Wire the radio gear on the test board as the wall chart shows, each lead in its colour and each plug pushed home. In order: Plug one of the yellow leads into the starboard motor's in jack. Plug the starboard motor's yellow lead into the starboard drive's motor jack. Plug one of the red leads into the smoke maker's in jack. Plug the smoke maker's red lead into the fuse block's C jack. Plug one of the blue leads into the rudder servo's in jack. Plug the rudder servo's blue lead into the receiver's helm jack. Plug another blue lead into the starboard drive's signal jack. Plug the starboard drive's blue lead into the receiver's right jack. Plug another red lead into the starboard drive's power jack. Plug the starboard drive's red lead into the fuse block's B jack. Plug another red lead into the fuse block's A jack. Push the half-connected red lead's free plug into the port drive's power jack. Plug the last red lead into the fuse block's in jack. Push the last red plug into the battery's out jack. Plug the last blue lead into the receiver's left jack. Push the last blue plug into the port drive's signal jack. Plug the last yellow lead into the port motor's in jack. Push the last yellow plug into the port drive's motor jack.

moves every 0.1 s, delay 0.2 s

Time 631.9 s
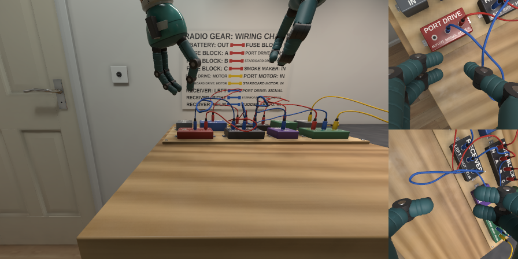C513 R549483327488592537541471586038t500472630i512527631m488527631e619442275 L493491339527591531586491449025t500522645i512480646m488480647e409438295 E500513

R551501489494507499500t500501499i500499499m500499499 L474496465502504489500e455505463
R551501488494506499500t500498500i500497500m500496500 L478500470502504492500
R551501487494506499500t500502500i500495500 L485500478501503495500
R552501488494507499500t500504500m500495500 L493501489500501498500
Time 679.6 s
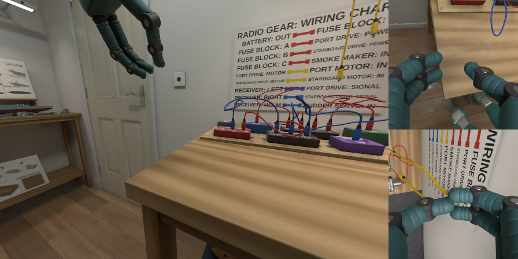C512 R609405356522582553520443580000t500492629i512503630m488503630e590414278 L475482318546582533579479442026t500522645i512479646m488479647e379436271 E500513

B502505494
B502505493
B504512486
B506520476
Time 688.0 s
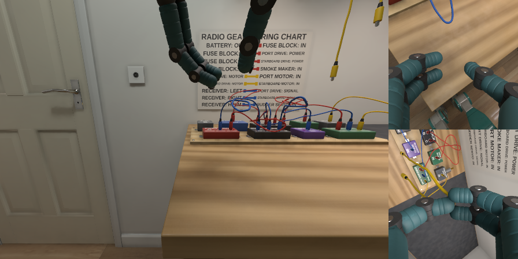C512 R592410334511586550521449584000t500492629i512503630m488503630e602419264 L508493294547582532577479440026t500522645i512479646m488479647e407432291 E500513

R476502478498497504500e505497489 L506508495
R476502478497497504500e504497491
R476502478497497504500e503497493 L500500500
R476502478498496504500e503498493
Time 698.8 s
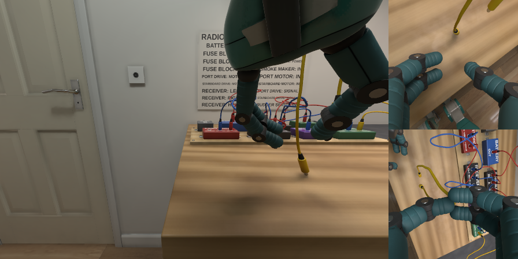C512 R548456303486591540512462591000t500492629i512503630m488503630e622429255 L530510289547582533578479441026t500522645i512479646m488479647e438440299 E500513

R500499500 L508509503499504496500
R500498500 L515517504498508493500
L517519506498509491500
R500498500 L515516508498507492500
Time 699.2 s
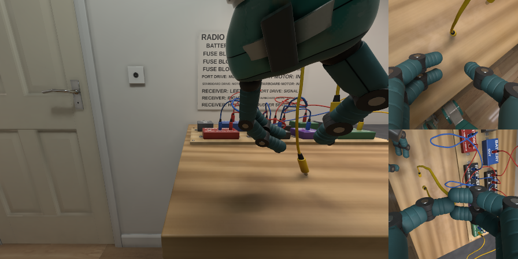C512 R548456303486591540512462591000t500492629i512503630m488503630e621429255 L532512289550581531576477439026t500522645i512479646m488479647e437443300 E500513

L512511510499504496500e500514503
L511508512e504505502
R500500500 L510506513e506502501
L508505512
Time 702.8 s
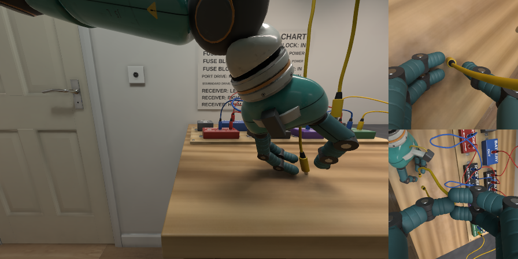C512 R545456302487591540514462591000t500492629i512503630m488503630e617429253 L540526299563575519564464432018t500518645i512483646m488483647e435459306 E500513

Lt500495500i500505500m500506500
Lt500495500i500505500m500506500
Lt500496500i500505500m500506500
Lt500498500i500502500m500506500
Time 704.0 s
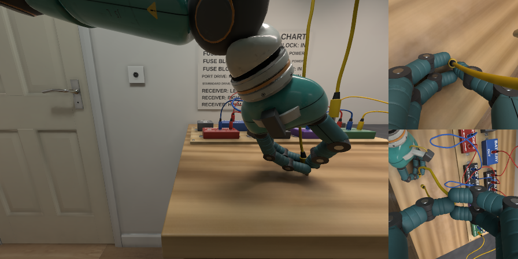C512 R545456302487591540514462591000t500492629i512503630m488503630e617429253 L540526299563575519564464432000t500508644i512488647m488498644e435459306 E500513

R502495501499502501500 L499492501
R505486502499506503500 L498477504
R506479504499509504500 L496466508500499501500e492469494
R505477506498510504500 L493464512500499502500e491466492
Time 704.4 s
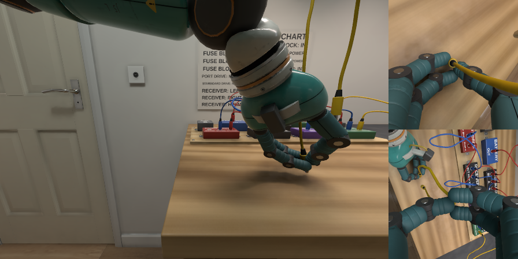C512 R545454303487591540517463591000t500492629i512503630m488503630e616429253 L540523299563576519564464432000t500509645i512489647m488499644e435458306 E500513

R502475508498510504500e497496503 L491466516500498503500e491469491
R500474510499510504500e489488505 L490467519500498503500
R498474511499510503500 L490467519499498504500
R497473511499510504500 L490467519499498504500
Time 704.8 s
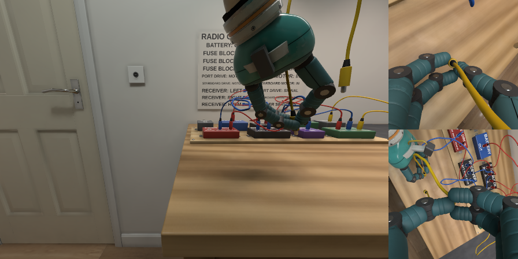C512 R547443306486591540533466588000t500492629i512503630m488503630e614426254 L537508306560577520566466433000t500509645i512489647m488499644e431445303 E500513

R496474510499510504500 L490467519500497504500
R495475509499510504500 L490467519500497504500
R494478510499510504500 L489469520500498503500
R492481511499509504500 L488473522500498503500
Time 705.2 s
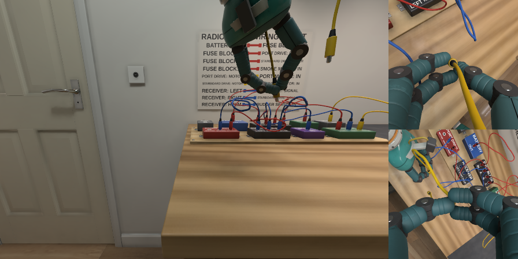C512 R546432310487591540548471583000t500492629i512503630m488503630e608421258 L533493314555581522570469436000t500509645i512489647m488499644e427437299 E500513

R489487513499509504500 L486480525500497504500
R486496516499510504500 L485488528500497504500
R484503519499510504500e485494508 L484495532500498503500
R482508520499510504500 L482498535500498503500
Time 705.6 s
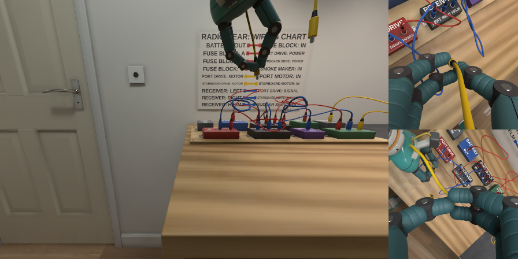C512 R542425315487591540561476576000t500492629i512503630m488503630e601417261 L527483324550584524574473439000t500509645i512489647m488499644e425433297 E500513

R480509520499509504500 L481499535500497503500e499502501
R479510519499509504500 L481499534500497504500
R478511518499510505500 L482500534501498504500
R478512518499510505500 L482501534500498503500
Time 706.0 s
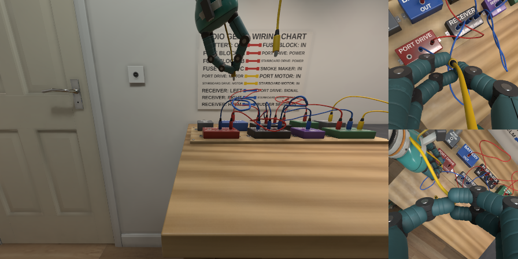C512 R534428324487591540573482566000t500492629i512503630m488503630e595414266 L519482340545586525578477441000t500509645i512489647m488499644e424435298 E500513

R477512516499509504500 L482500535500497503500
R476514514499509504500 L482500535500497504500
R477517511499509505500 L483504531500497504500
R478522508499510505500 L486510527501498503500
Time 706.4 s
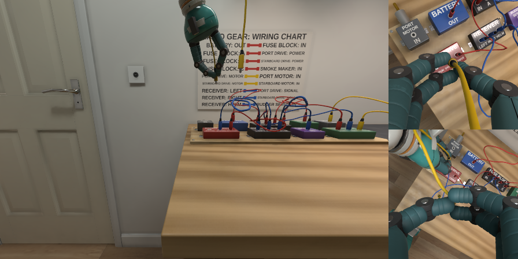C512 R524433332487591539583488555000t500492629i512503630m488503630e587414272 L511482355539588526581481444000t500509645i512489647m488499644e425438299 E500513

R480530502499510504500e495503506 L490519521501498503500i500513495m500502499
R483538495499509504500e501505504 L493527515500497504500
R487542493499509505500e505508504 L495533510500497504500
R490544494499509505500 L496537508500498503500
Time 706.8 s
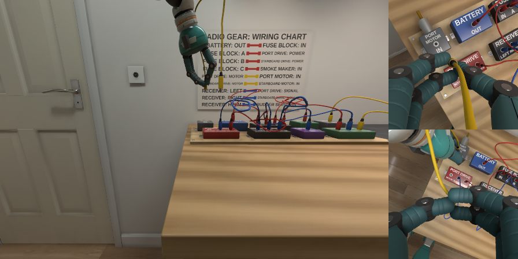C512 R515445335487591540591494542000t500492629i512503630m488503630e583416276 L505488366534590527583485447000t500509645i512489647m488499644e429442301 E500513

R491543497499509504500 L497537507
R493542501498509504500 L496538507
R495531502498507504500 L497529506
R498514501 L499514503
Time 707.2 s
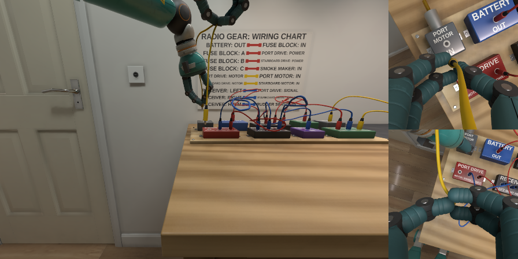C512 R510463333487591540596501528000t500492629i512503630m488503630e584420279 L503504370530591528585488449000t500509645i512489647m488499644e430449304 E500513

hold
hold
R500500500
hold
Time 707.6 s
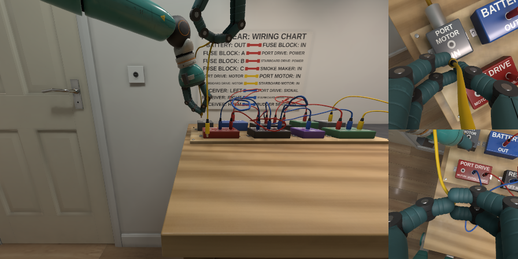C512 R509469334486591540597504524000t500492629i512503630m488503630e585422281 L503510371530591528585488449000t500509645i512489647m488499644e430453305 E500513

hold
hold
hold
hold
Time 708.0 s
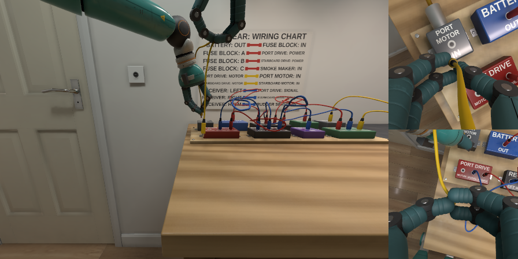C512 R509469334486591540597504524000t500492629i512503630m488503630e585422281 L503510371530591528585488449000t500509645i512489647m488499644e430453305 E500513

hold
hold
hold
Lt500493498i500513494
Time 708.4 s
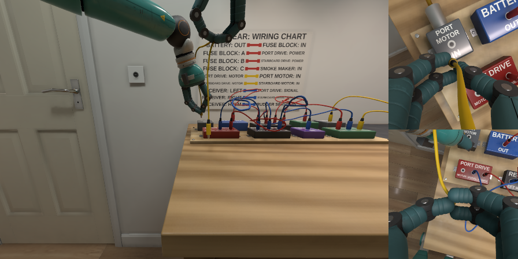C512 R509469334486591540597504524000t500492629i512503630m488503630e585422281 L503510371530591528585488449000t500509645i512489647m488499644e430453305 E500513

hold
hold
hold
hold
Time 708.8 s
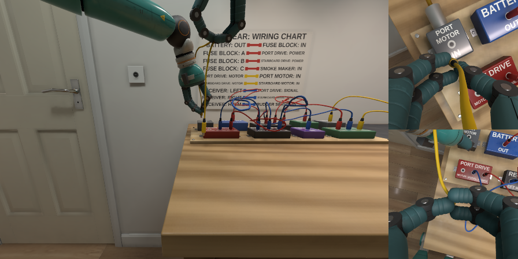C512 R509469334486591540597504524000t500492629i512503630m488503630e585422281 L503510371530591528585488449000t500509645i512489647m488499644e430453305 E500513

hold
hold
hold
hold
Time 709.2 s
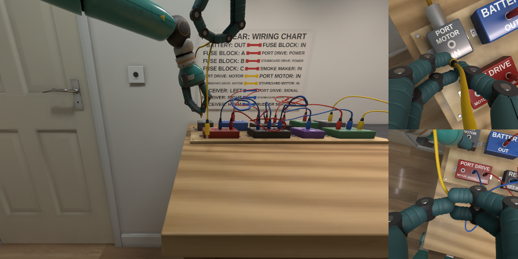C512 R509469334486591540597504524000t500492629i512503630m488503630e585422281 L503510371530591528585488449000t500509645i512490647m488499644e430453305 E500513

hold
hold
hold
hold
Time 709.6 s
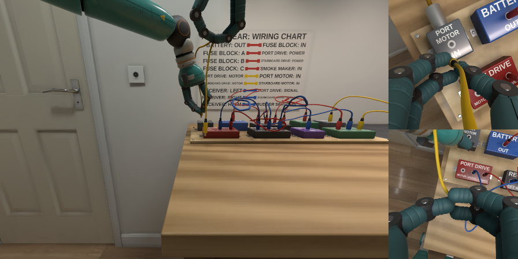C512 R509469334486591540597504524000t500492629i512503630m488503630e585422281 L503510371530591528585488449000t500509645i512490647m488499644e430453305 E500513

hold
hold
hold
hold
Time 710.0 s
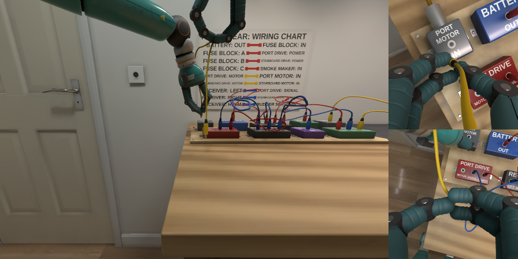C512 R509469334486591540597504524000t500492629i512503630m488503630e585422281 L503510371530591528585488449000t500509645i512490647m488499644e430453305 E500513

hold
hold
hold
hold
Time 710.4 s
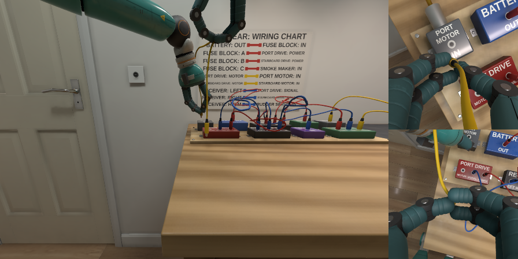C512 R509469334486591540597504524000t500492629i512503630m488503630e585422281 L503510371530591528585488449000t500509645i512490647m488499644e430453305 E500513

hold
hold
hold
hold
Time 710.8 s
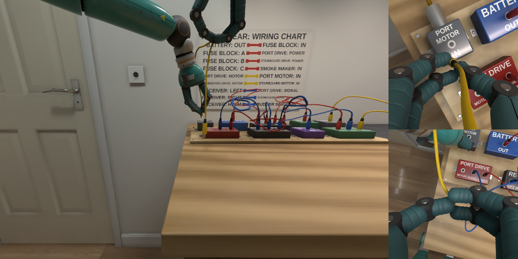C512 R509469334486591540597504524000t500492629i512503630m488503630e585422281 L503510371530591528585488449000t500509645i512490647m488499644e430453305 E500513

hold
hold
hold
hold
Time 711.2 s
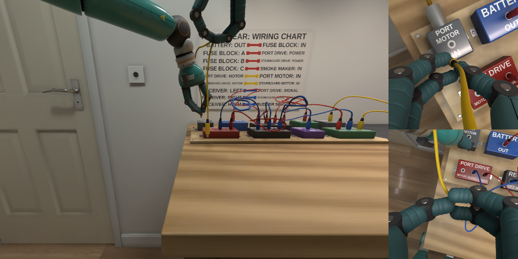C512 R509469334486591540597504524000t500492629i512503630m488503630e585422281 L503510371530591528585488449000t500509645i512490647m488499644e430453305 E500513

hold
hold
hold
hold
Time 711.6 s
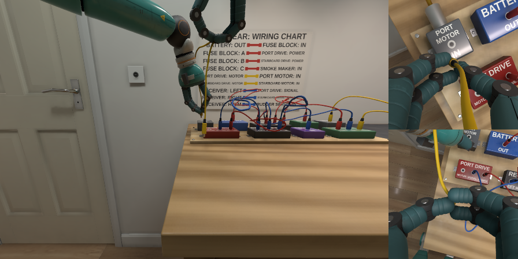C512 R509469334486591540597504524000t500492629i512503630m488503630e585422281 L503510371530591528585488449000t500509645i512490647m488499644e430453305 E500513

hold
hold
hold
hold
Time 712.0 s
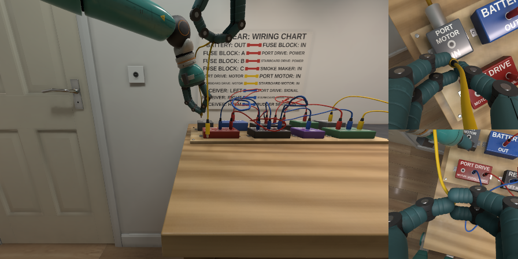C512 R509469334486591540597504524000t500492629i512503630m488503630e585422281 L503510371530591528585488449000t500509645i512490647m488499644e430453305 E500513

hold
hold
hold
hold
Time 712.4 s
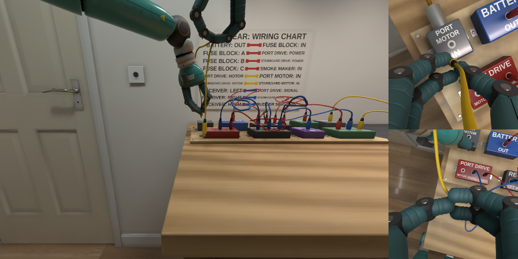C512 R509469334486591540597504524000t500492629i512503630m488503630e585422281 L503510371530591528585488449000t500509645i512490647m488499644e430453305 E500513

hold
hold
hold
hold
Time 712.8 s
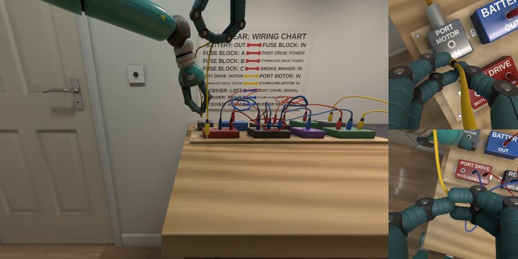C512 R509469334486591540597504524000t500492629i512503630m488503630e585422281 L503510371530591528585488449000t500509645i512490647m488499644e430453305 E500513

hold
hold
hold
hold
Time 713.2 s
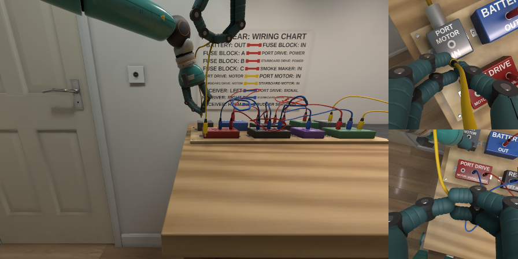C512 R509469334486591540597504524000t500492629i512503630m488503630e585422281 L503510371530591528585488449000t500509645i512490647m488499644e430453305 E500513

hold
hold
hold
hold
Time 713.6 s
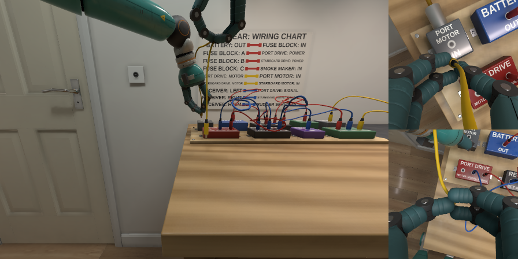C512 R509469334486591540597504524000t500492629i512503630m488503630e585422281 L503510371530591528585488449000t500509645i512490647m488499644e430453305 E500513

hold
L504501506498499500500
L509503512496499500500
L510504512496500500500
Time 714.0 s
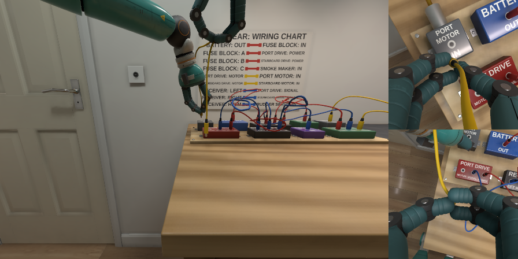C512 R509469334486591540597504524000t500492629i512503630m488503630e585422281 L503510371530591528585488449000t500509645i512490647m488499644e430453305 E500513

L507503509497500500500
L504504505
L502505502
L501505501
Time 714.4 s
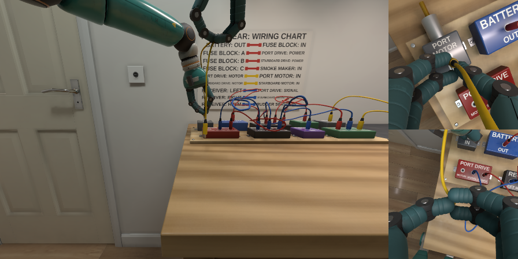C512 R509469334486591540597504524000t500492629i512503630m488503630e585422281 L507511375530593523586485450000t500509646i512490647m488499644e440456306 E500513

L500505501
L499505500
L499504500
L500503500
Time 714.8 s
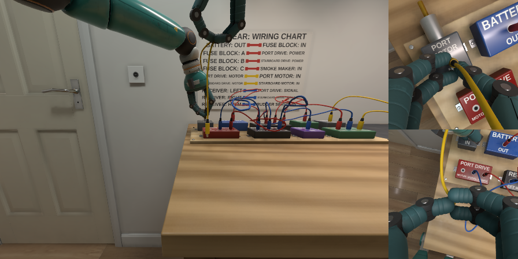C512 R509469334486591540597504524000t500492629i512503630m488503630e585422281 L507514376530593523586485450000t500509646i512490647m488499644e441458306 E500513

hold
hold
hold
hold
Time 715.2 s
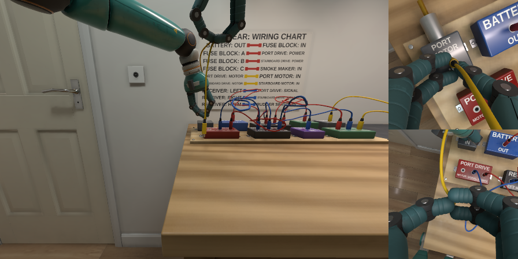C512 R509469334486591540597504524000t500492629i512503630m488503630e585422281 L507514376530593523586485450000t500509646i512490647m488499644e441458306 E500513

hold
hold
hold
hold
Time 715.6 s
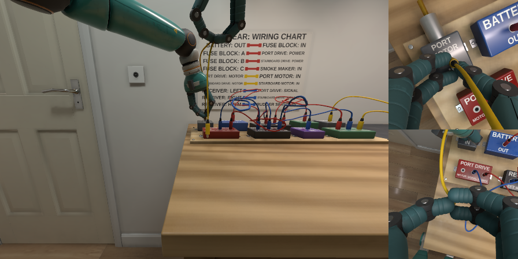C512 R509469334486591540597504524000t500492629i512503630m488503630e585422281 L507514376530593523586485450000t500509646i512490647m488499644e441458306 E500513

hold
Lt500490495i500514493m500504498
L500501501t500482491i500520490m500510495
Lt500478488i500523488m500513493
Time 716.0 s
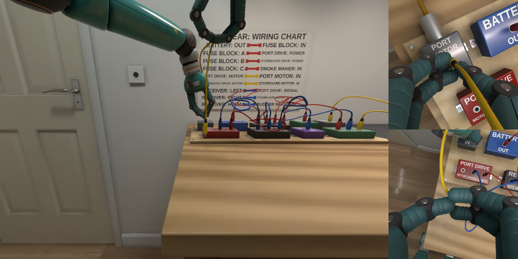C512 R509469334486591540597504524000t500492629i512503630m488503630e585422281 L507514376530593523586485450000t500509645i512490647m488499644e441458306 E500513

Li500524487
L500503500t500478488i500525487
L501506500m500510494
L500509500
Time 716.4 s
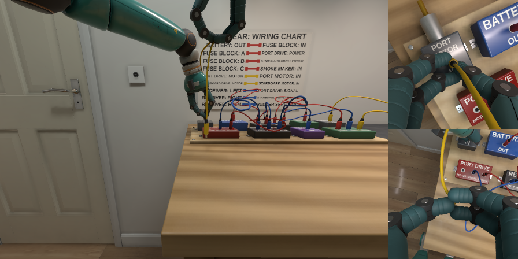C512 R509469334486591540597504524000t500492629i512503630m488503630e585422281 L507514376530593523586485450000t500508645i512490646m488503643e441458306 E500513

L500511500
L499510501
hold
L500509500
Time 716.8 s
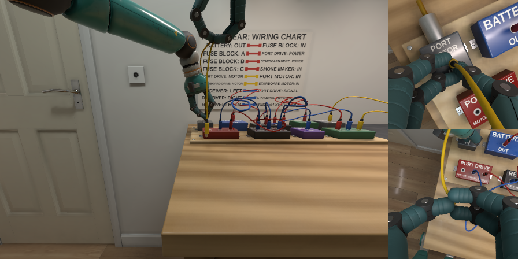C512 R509469334486591540597504524000t500492629i512503630m488503630e585422281 L507516376530592524586485450000t500508645i512490646m488503643e441459306 E500513

hold
hold
hold
hold
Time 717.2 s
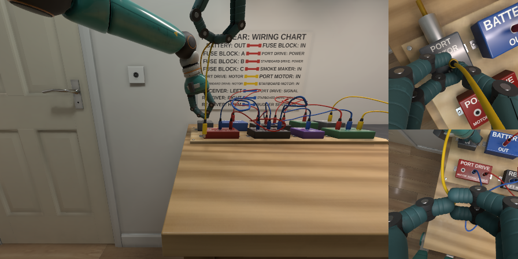C512 R509469334486591540597504524000t500492629i512503630m488503630e585423281 L507516376530592524586485450000t500508645i512490646m488503643e441459306 E500513

hold
hold
hold
hold
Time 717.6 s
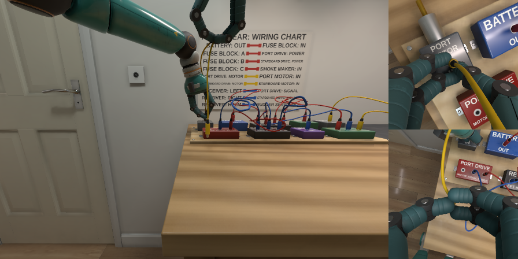C512 R509469334486591540597504524000t500492629i512503630m488503630e585423281 L507516376530592524586485450000t500508645i512490646m488503643e441459306 E500513

hold
hold
hold
hold
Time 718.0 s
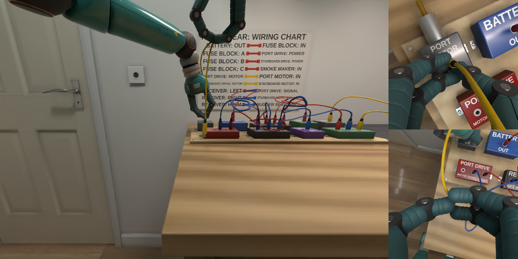C512 R509469334486591540597504524000t500492629i512503630m488503630e585422281 L507516376530592524586485450000t500508645i512490646m488503643e441459306 E500513

L500509499
L501509499
L501509499
L501509499
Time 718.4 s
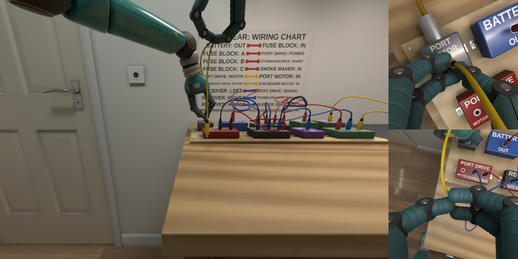C512 R509469334486591540597504524000t500492629i512503630m488503630e585422281 L508516376530592524586485450000t500508645i512490646m488503643e441459306 E500513

hold
hold
L499509500
hold
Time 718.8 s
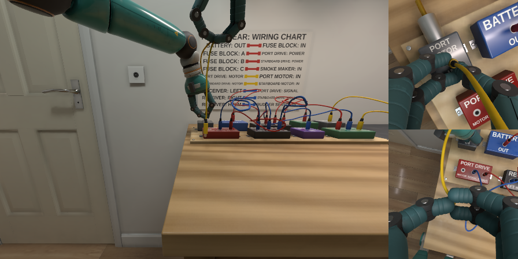C512 R509469334486591540597504524000t500492629i512503630m488503630e585422281 L508516376530592524586485450000t500508645i512490646m488503643e441459306 E500513

L498509500
hold
hold
hold
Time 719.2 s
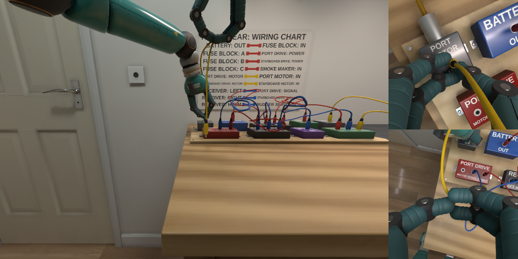C512 R509469334486591540597504524000t500492629i512503630m488503630e585422281 L507516376530592524586485450000t500508645i512490646m488503643e441459306 E500513

hold
L500506500
hold
hold
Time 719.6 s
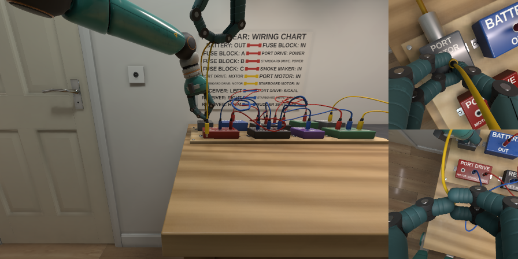C512 R509469334486591540597504524000t500492629i512503630m488503630e585422281 L507517376530592524586485450000t500508645i512490646m488503643e441460306 E500513

hold
hold
L500507500
L500508500
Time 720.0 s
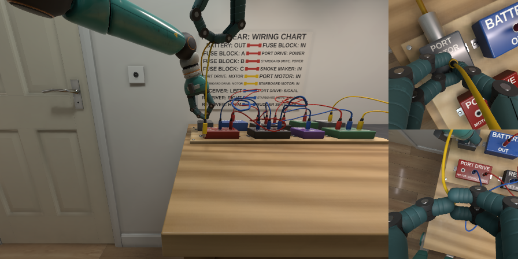C512 R509469334486591540597504524000t500492629i512503630m488503630e585422281 L507517376530592524586485450000t500508645i512490646m488503643e441460306 E500513

hold
hold
hold
hold
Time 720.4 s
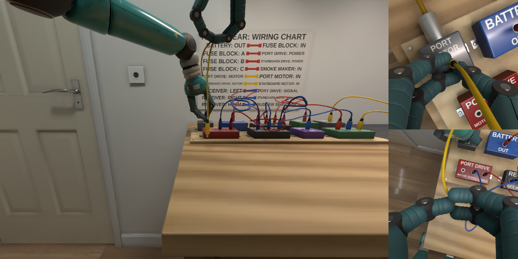C512 R509469334486591540597504524000t500492629i512503630m488503630e585422281 L507517376530592524586485450000t500508645i512490646m488503643e441460306 E500513

L500505500
L500503500
L500500500
L500498500
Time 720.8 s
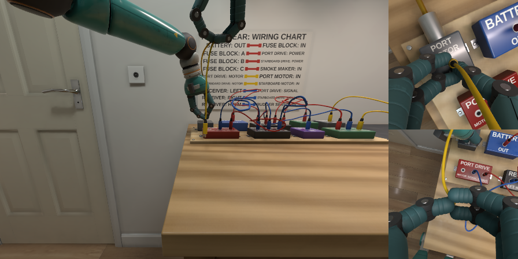C512 R509469334486591540597504524000t500492629i512503630m488503630e585422281 L507517376530592524586485450000t500508645i512490646m488503643e441460306 E500513

L500498500
hold
hold
hold
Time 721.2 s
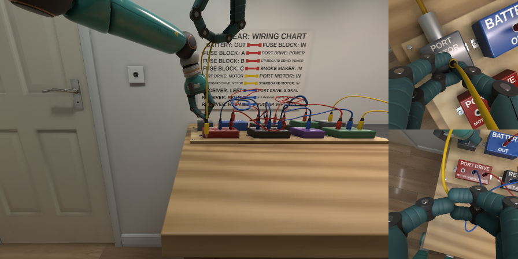C512 R509469334486591540597504524000t500492629i512503630m488503630e585422281 L507516376529593523586485450000t500508645i512490647m488503643e441459306 E500513

hold
hold
hold
Lt500489495i500514494m500505497
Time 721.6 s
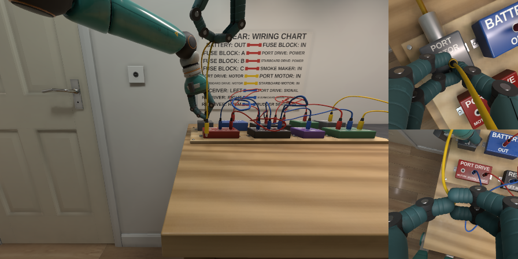C512 R509469334486591540597504524000t500492629i512503630m488503630e585422281 L507516376529593523586485450000t500508645i512490647m488503643e441459306 E500513

Lt500501500i500501500m500501500
Lt500501500i500499500m500498500
Lt500502500i500498500m500497500
Lt500503499i500497499m500496499
